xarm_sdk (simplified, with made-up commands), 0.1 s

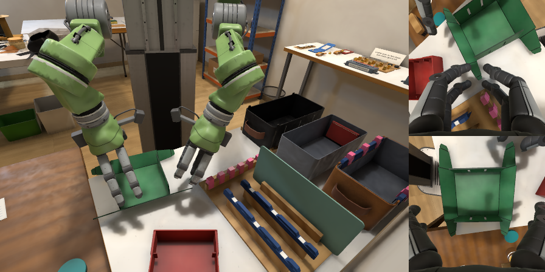R 426 -145 71, -4 21 -98, 99 17 0, 126, tips 18 -100 128, 18 102 129, -18 101 129, -18 -102 129. L 471 -3 73, 7 -42 -91, -93 31 -21, 20, tips 18 18 147, 18 -18 147, -18 -18 147, -18 18 147. Base. Camera 822 -70 455, -76 23 -60, 25 97 5
right.set_servo_cartesian([426.3, -145.4, 71.3, -180.0, -12.2, 99.8])
right.set_gripper_position(850)
right.move_thumb(18.3, -99.6, 128.1)
right.move_index(18.4, 101.9, 129.0)
right.move_middle(-18.4, 101.2, 129.3)
right.move_ring(-18.4, -101.5, 129.1)
left.set_servo_cartesian([470.6, -3.4, 73.4, -166.7, -21.5, -113.4])
left.set_gripper_position(138)
left.move_thumb(18.5, 18.5, 146.7)
left.move_index(18.4, -18.0, 146.7)
left.move_middle(-18.4, -17.9, 146.6)
left.move_ring(-18.4, 17.9, 146.8)
base.move(0.0, 0.0, 0.0)

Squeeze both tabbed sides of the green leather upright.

right.set_servo_cartesian([426.6, -145.5, 66.7, -180.0, -12.2, 99.8])
right.move_thumb(18.3, -101.3, 127.1)
right.move_index(18.4, 102.3, 128.3)
right.move_middle(-18.4, 102.0, 128.2)
right.move_ring(-18.4, -102.5, 128.2)
left.set_servo_cartesian([470.5, -3.5, 73.3, -166.7, -21.5, -113.4])
left.set_gripper_position(95)
left.move_thumb(18.5, 14.5, 146.7)
left.move_index(18.4, -14.0, 146.7)
left.move_middle(-18.4, -13.9, 146.6)
left.move_ring(-18.4, 13.4, 146.8)
base.move(0.1, 0.0, 0.0)
